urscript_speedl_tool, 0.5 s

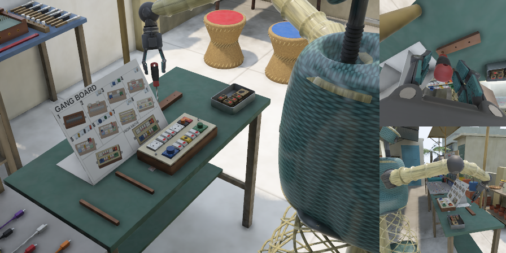R -161 948 1715, 7 90 -42, 99 0 16, 58. Base. Camera 1905, -1 59 81, 100 2 0

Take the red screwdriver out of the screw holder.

speedl(in_tool([0.000, -0.001, 0.015, 0.00, 0.00, 0.01]), a=5)
rq_move(213)
set_base([0.000, 0.000, 0.000])
